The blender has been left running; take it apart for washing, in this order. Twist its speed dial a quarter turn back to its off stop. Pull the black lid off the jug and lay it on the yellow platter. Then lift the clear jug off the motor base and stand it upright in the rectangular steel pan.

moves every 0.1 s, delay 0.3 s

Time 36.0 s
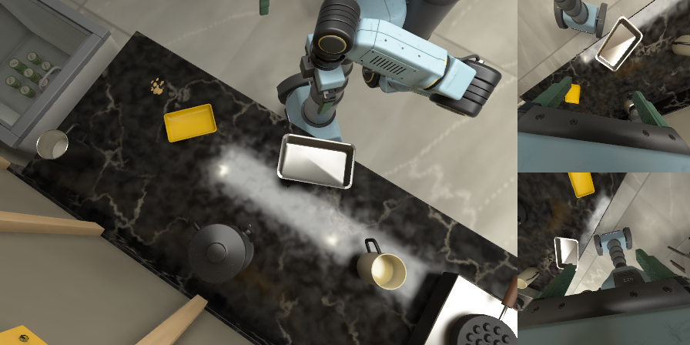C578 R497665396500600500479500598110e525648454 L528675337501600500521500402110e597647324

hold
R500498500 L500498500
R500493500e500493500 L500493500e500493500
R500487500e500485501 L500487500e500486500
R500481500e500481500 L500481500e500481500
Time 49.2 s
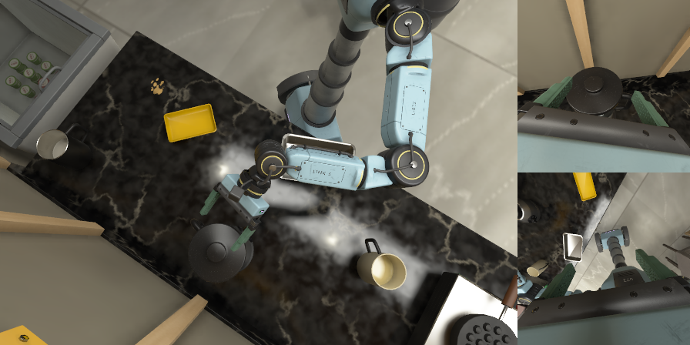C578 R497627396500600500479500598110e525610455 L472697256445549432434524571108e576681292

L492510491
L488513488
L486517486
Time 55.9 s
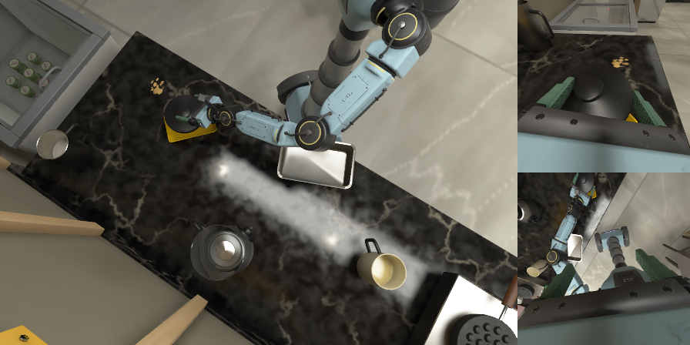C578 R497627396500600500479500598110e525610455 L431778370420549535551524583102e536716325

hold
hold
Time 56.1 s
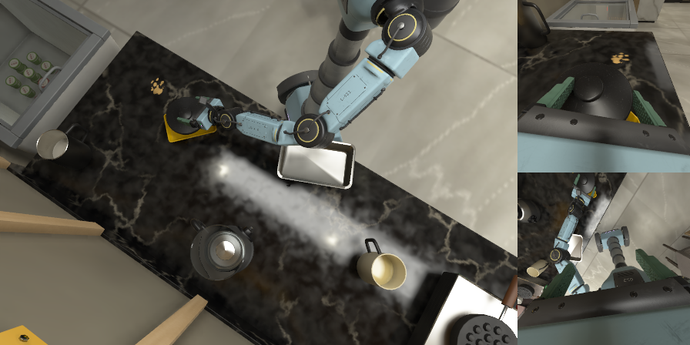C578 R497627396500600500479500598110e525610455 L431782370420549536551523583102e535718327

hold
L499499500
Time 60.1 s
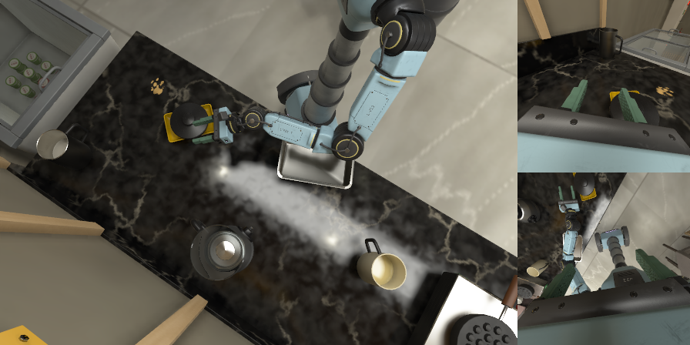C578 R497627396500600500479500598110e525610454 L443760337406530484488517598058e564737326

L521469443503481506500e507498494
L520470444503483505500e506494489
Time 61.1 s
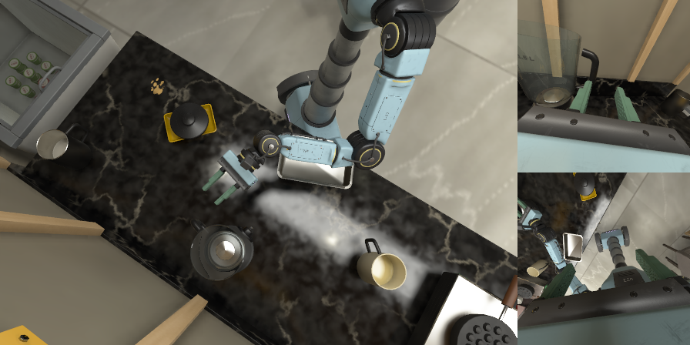C578 R497627396500600500479500598110e525610454 L462728281427518434433501575043e574733318

hold
L500501501
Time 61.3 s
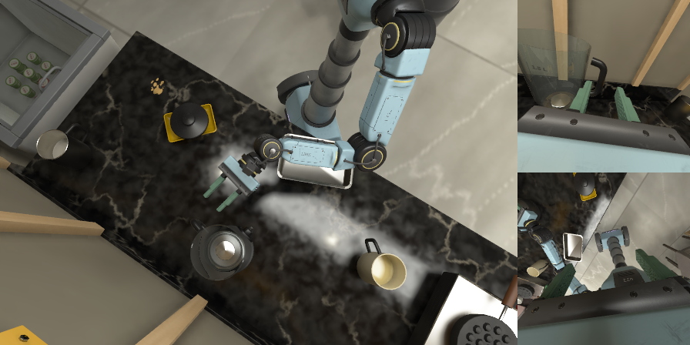C578 R497627396500600500479500598110e525610454 L464724275430518431430500572043e575732316

hold
L498501498
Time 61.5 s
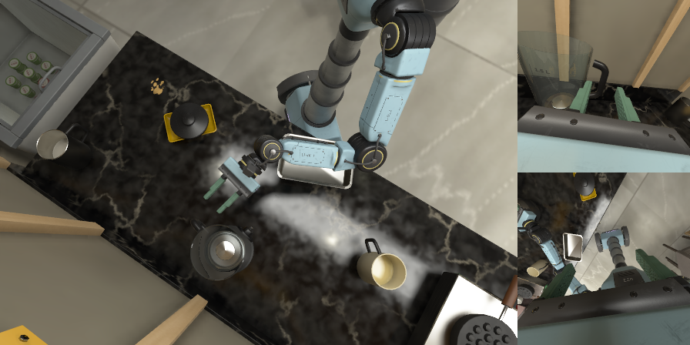C578 R497627396500600500479500598110e525610454 L464724275430517431430499571043e575731315

L495503495
L489506490500500499500
L484509485
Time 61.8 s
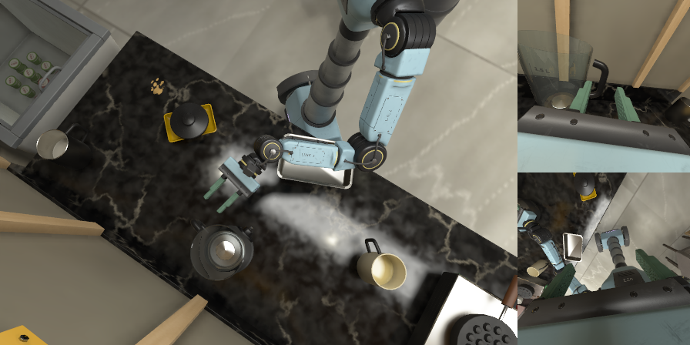C578 R497627396500600500479500598110e525610454 L464724275430517431430499571043e575731316

L482509482
L481508482
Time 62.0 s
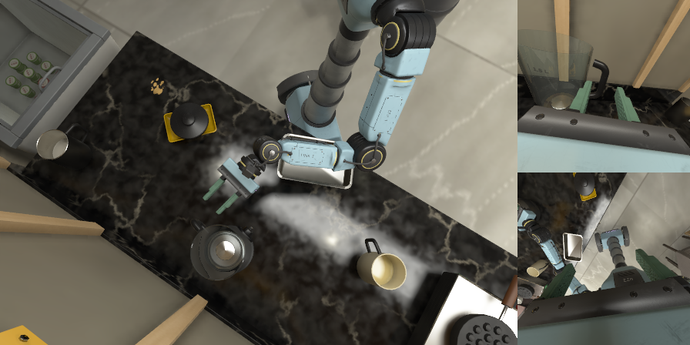C578 R498627396500600500479500598110e525610454 L463725274430517431430500571043e574731316

L483506483
L485504485
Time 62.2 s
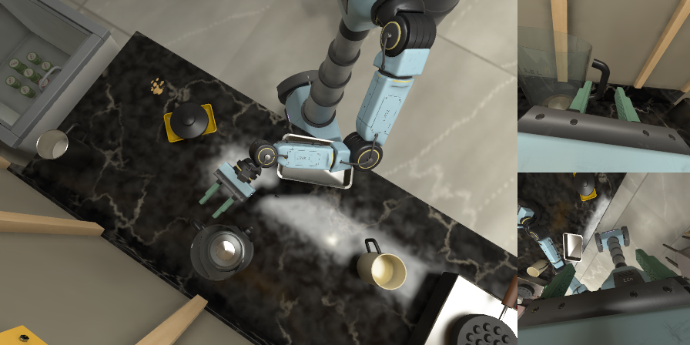C578 R498627396500600500479500598110e525610454 L461726272430518431430500571043e571731316

L489503489
L493501493
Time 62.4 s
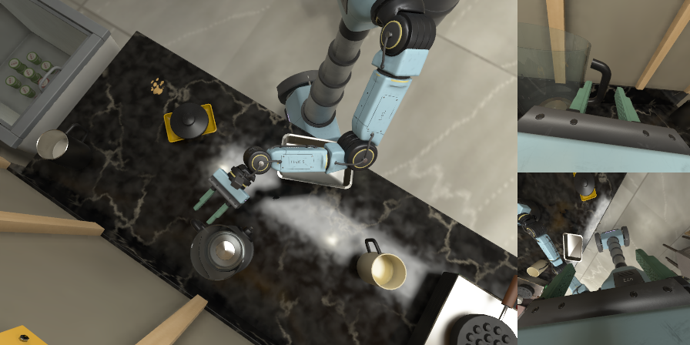C578 R497627396500600500479500598110e525610454 L455729267430518431430500571043e566730316

L496501497
hold
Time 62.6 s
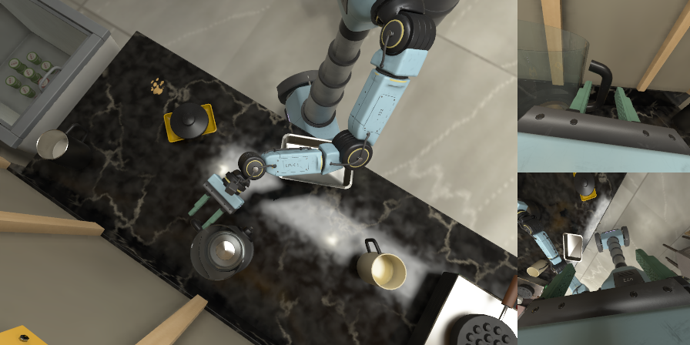C578 R497627396500600500479500598110e525610454 L452730264430518431430500571043e563728316

L500500500
L500499500500500500460
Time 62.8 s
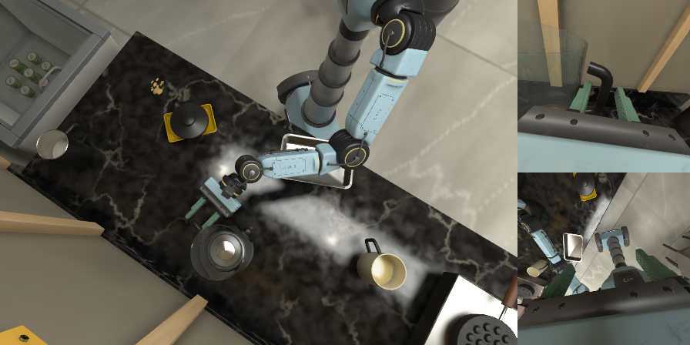C578 R497627396500600500479500598110e525610454 L450730262430518431430500571043e561728317

L500500500500500500460
L500500500500500500464
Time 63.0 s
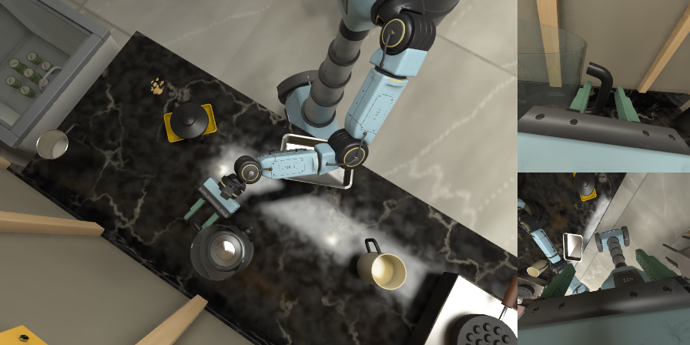C578 R497627396500600500479500598110e525610454 L450730262430518431430500571043e560727317

hold
hold
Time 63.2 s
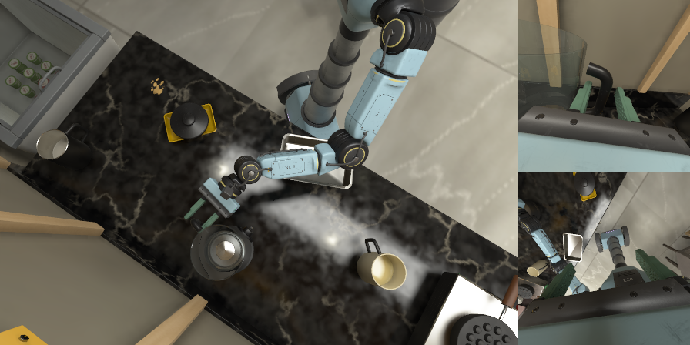C578 R497627396500600500479500598110e525610454 L450730262430518431430500571036e560727317

hold
L501497500
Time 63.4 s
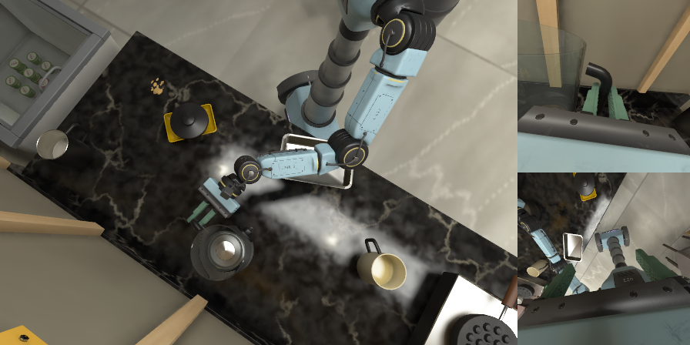C578 R497627396500600500479500598110e525610454 L450730262430518431430500571018e560727317

L501493500
L500486500
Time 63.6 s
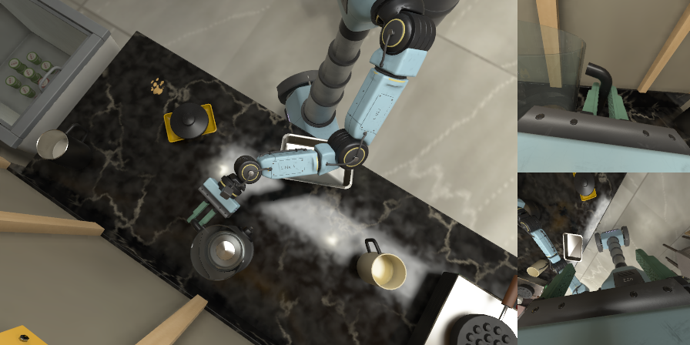C578 R497627396500600500479500598110e525610454 L450730262430518431430501571018e560727316

L503478503499499500500
L515475513498495500500e507504500
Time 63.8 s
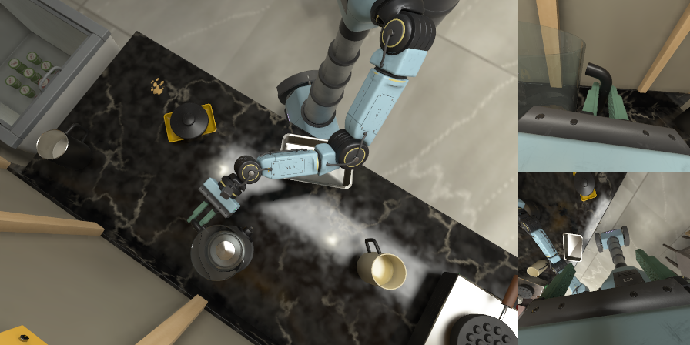C578 R497628396500600500479500598110e525610454 L450730262430518431430501571018e560727316

L530478523497491498500e513512506
L541487533497487498500e517519512
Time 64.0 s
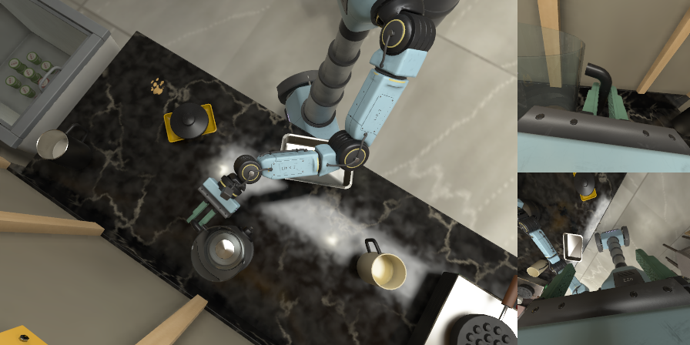C578 R497628396500600500479500598110e525610454 L450727262430519431430498571018e560727316

L547494537497484499500
L548499540498483499500
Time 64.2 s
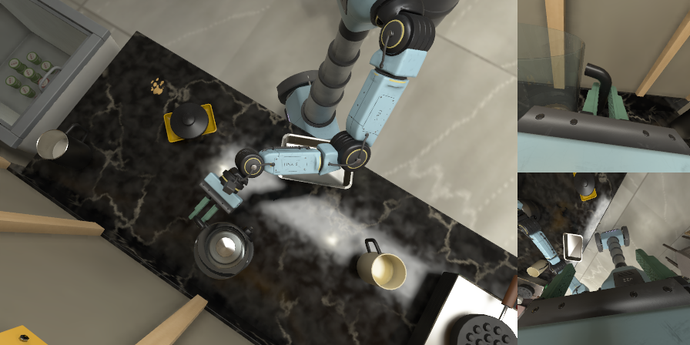C578 R497628396500600500479500598110e525611454 L454723265433519428426498568018e562727315

L549498539498483499500
L549499539498484499500
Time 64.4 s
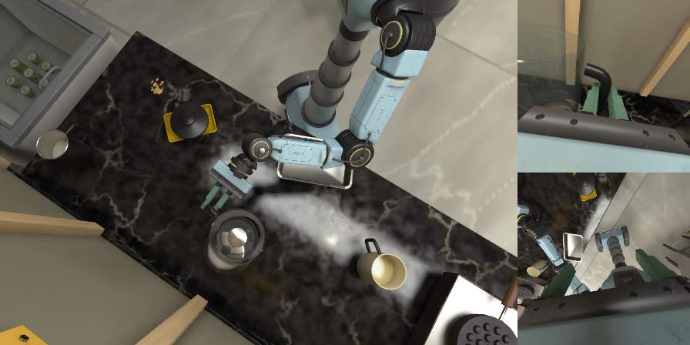C578 R497627396500600500479500598110e525611454 L464720272441518421420500560018e565731318

L550500540499484499500
L550499540499483498500
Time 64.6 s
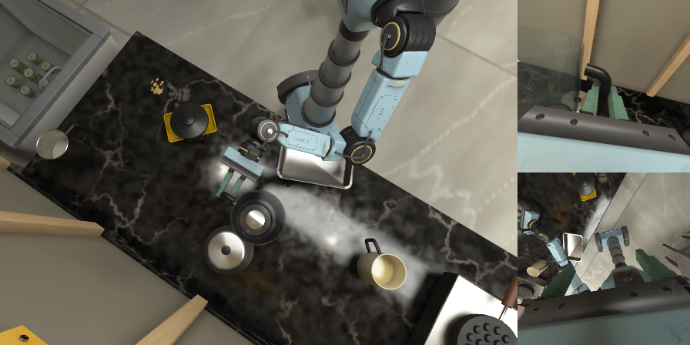C578 R497628396500600500479500598110e525611454 L474720281451518414413499549018e569736322

L549500541499483498500e505520535
L549500541499484499500e506526555
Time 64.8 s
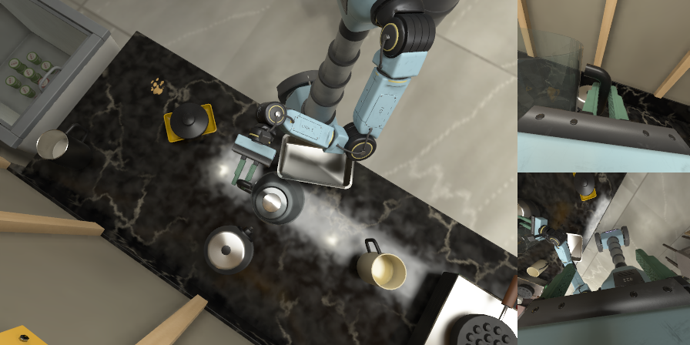C578 R497628396500600500479500598110e525611454 L485720289462517409408499539018e572740326

L549503541499484499500e509527571
L545513537499485498500e517521573
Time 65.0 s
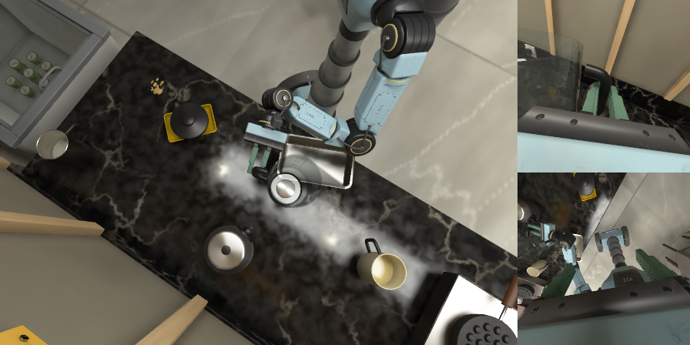C578 R497628396500600500479500598110e525611454 L495720298474517405404500527019e573743331

L537525531499488498500e526512567
L525536522499493498500e531505544
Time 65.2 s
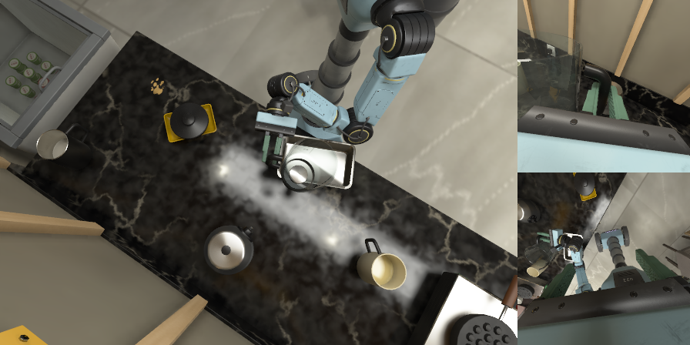C578 R497628396500600500479500598110e525610454 L506720306484517403401499516019e575749343

L514541514500497498500
L508538508500499497500
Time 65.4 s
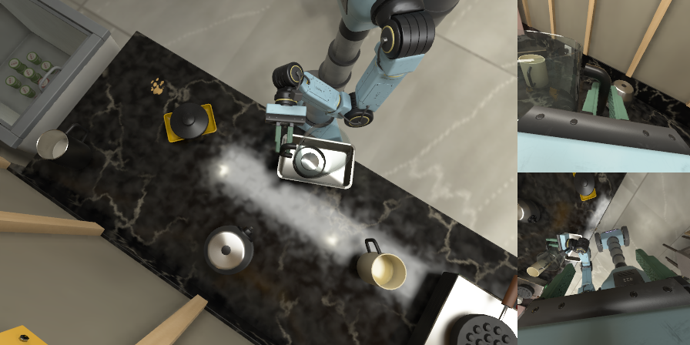C578 R497627396500600500479500598110e525611454 L515724314495517402400499505019e578754358

L505531505
L503521504
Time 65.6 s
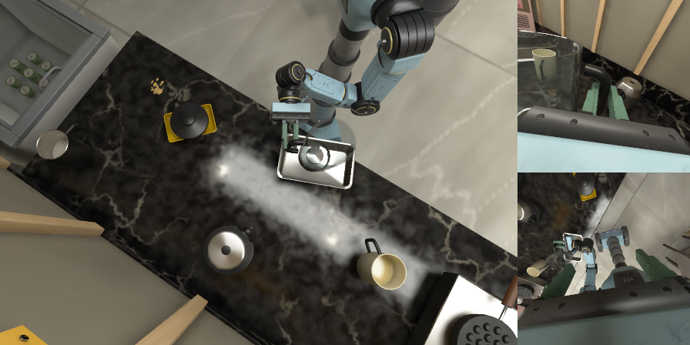C578 R497627396500600500479500598110e525610454 L520732318499517401400498501019e586755369

L502511503
L501504501
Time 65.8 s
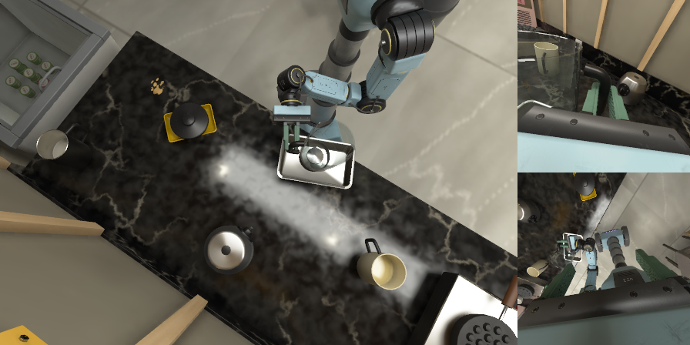C578 R497628396500600500479500598110e525610454 L521740319499517401400498501019e591755371

hold
hold
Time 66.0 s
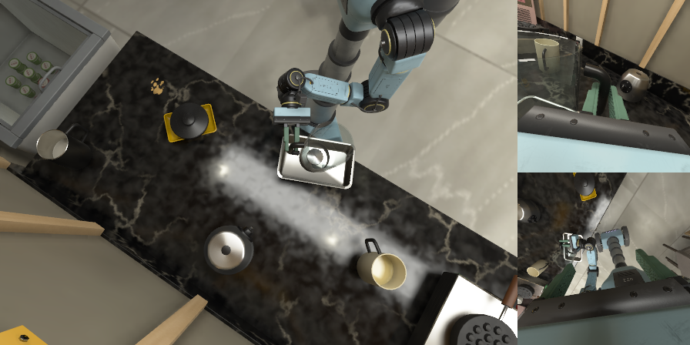C578 R497627396500600500479500598110e525610454 L522745320499517401400499501019e593755371

L500499501500500497500
hold
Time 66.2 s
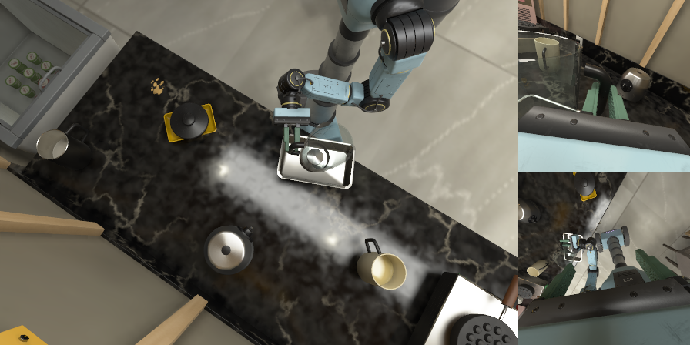C578 R497627396500600500479500598110e525610454 L522745320499517401400499501019e594755371

L500498501499500497500
L500498500
L500499500
L501503501
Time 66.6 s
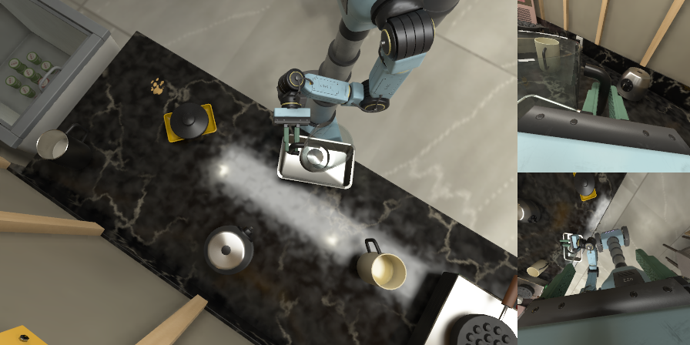C578 R497627396500600500479500598110e525610454 L522745320499518402400500501019e594755371

L501507501499500497500
L501515502498500497500
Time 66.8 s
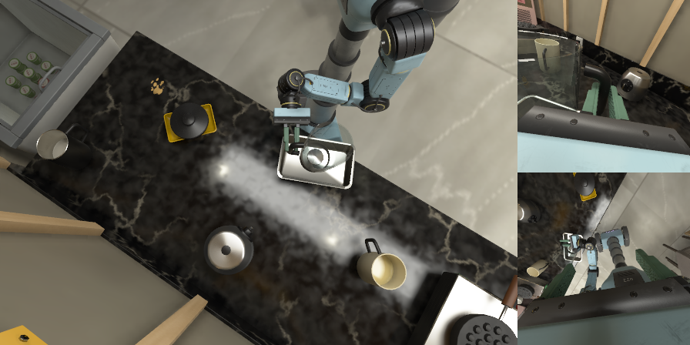C578 R497627396500600500479500598110e525610454 L522745320499517401400500501019e594755371

L501522502497500498500
L501528502497500498500
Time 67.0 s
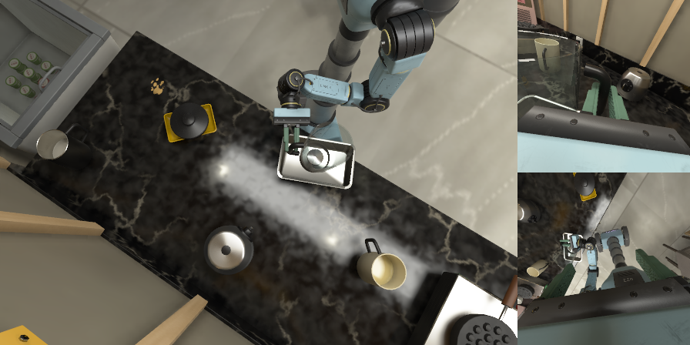C578 R497628396500600500479500598110e525610454 L522746320499517401400500501019e594755371

L501529501
L501527501
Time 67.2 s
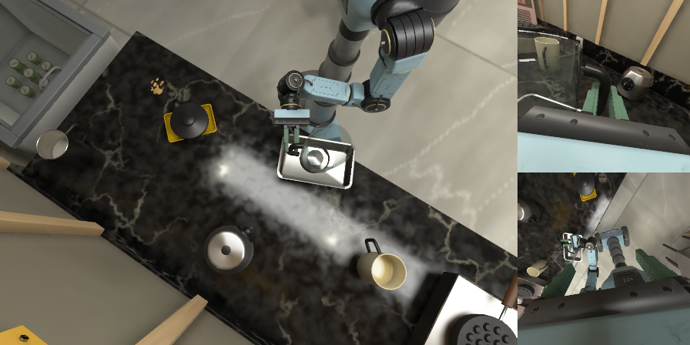C578 R497627396500600500479500598110e525610454 L522749320499516401400500501019e595755371

L500522501
L500515501
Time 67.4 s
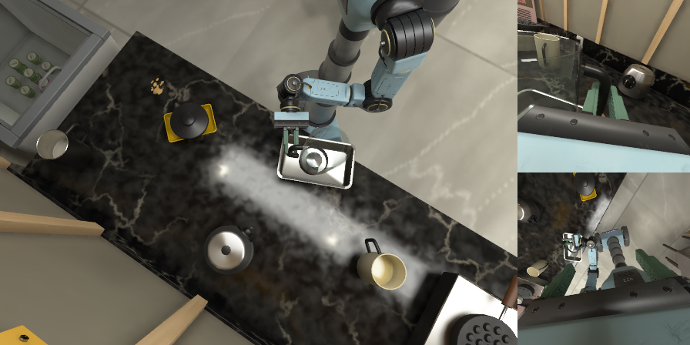C578 R497627396500600500479500598110e525610454 L522755321499513401400500501019e596754371

L500510501
L501509500
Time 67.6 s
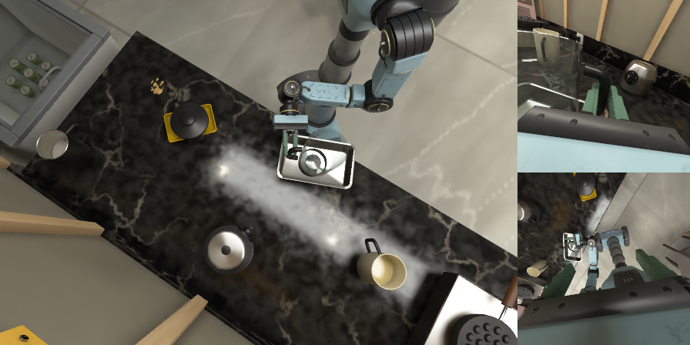C578 R497627396500600500479500598110e525610454 L523762321499513401400500501019e597754372

L501510500
hold
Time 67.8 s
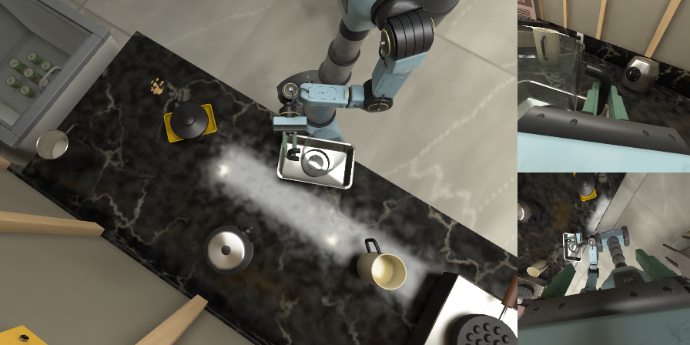C578 R497627396500600500479500598110e525610454 L522765321499512401400503501018e596754372

hold
hold
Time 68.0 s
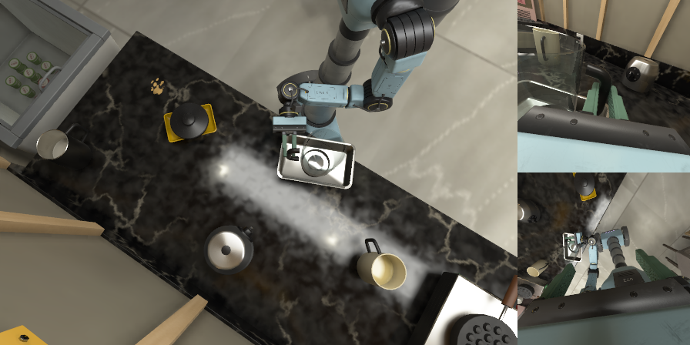C578 R498627397500600500479500598110e525610454 L522765321499511401400503501018e596754372

hold
L503506500
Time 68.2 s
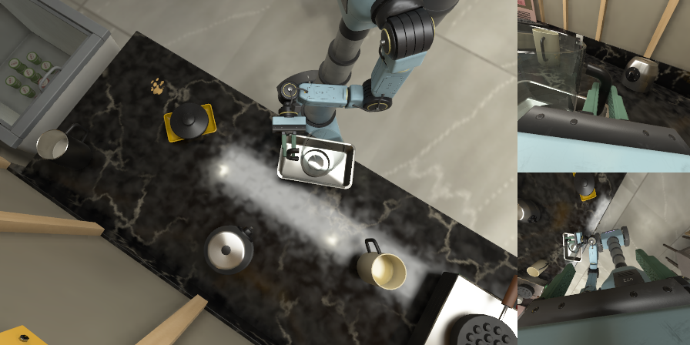C578 R497627397500600500479500598110e525610454 L522765321499511401400503501018e596754372

L503504500
L502503500
L502503500502500503524
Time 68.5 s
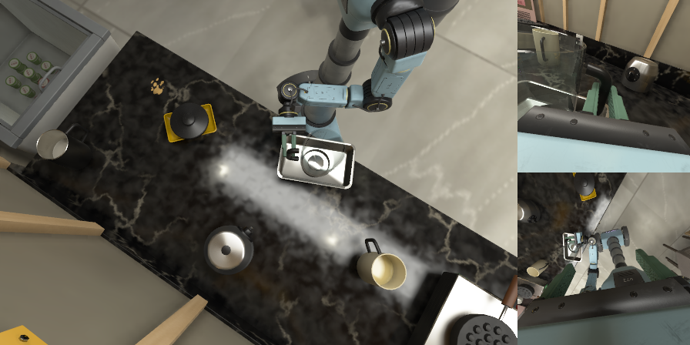C578 R497627397500600500479500598110e525610454 L522765321499511401400503501018e596754372

hold
hold
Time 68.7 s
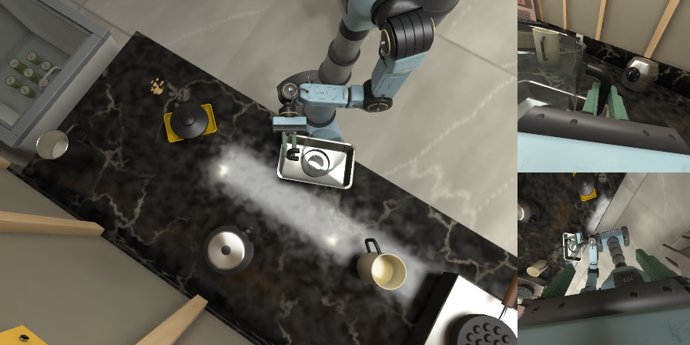C578 R497628396500600500479500598110e525610454 L522765321499511401400503501018e596754372

hold
L500500501
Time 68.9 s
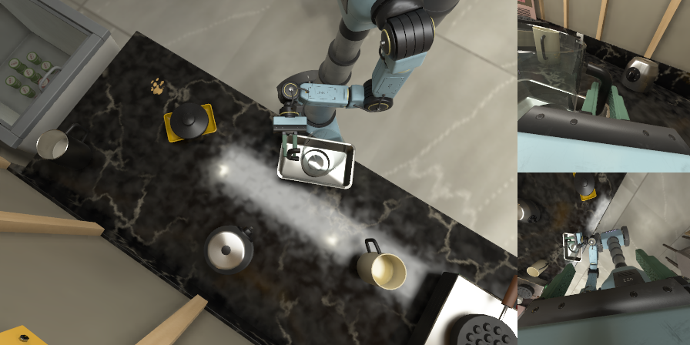C578 R498627396500600500479500598110e525610454 L523765321499512401400501501028e597754372

L500499506
L500498512e498500503
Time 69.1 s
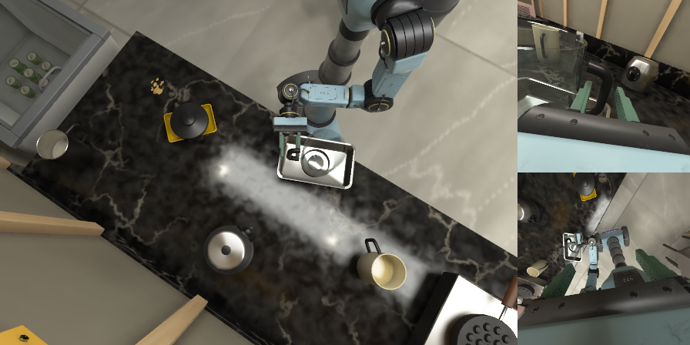C578 R497627396500600500479500598110e525610454 L523766321499513401400500501042e597754372

L500497523
L499495533
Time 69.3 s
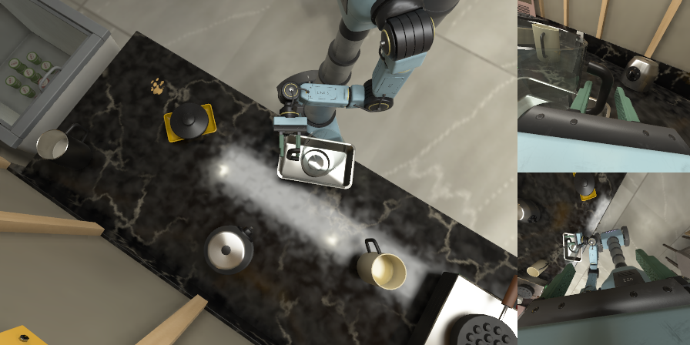C578 R497627396500600500479500598110e525610454 L523766321499513401400500501042e597754372

L493489538
L485481536
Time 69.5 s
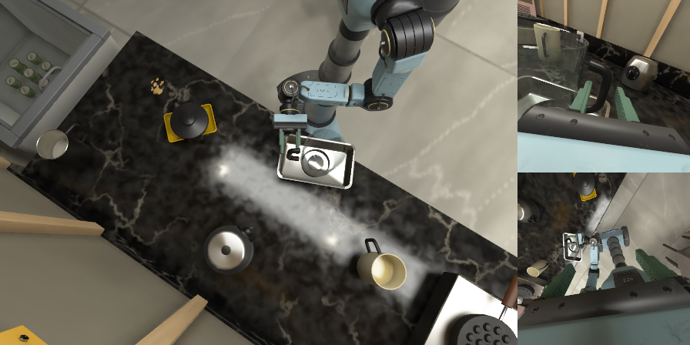C578 R497627396500600500479500598110e525610454 L523765324499513401400500501042e597754373

L478474527
L474471518
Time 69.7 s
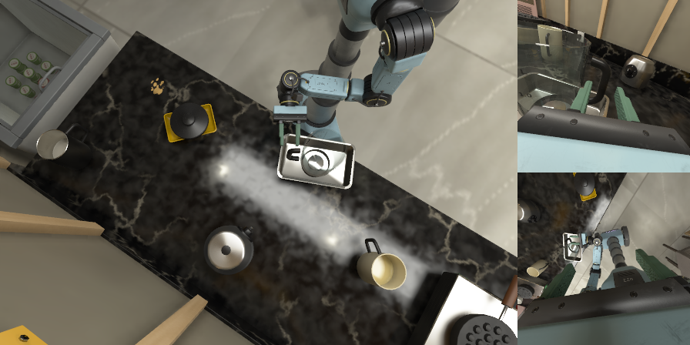C578 R497627396500600500479500598110e525610454 L522764333499513401400500502042e597754376

L478477511
L486486507
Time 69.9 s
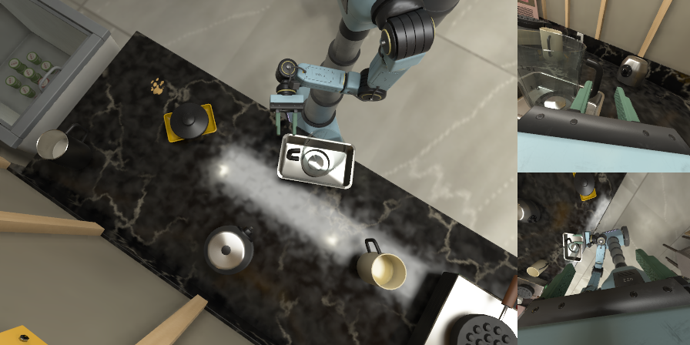C578 R498627396500600500479500598110e525610454 L520760339499513401400500501042e593754381

L494494503
hold
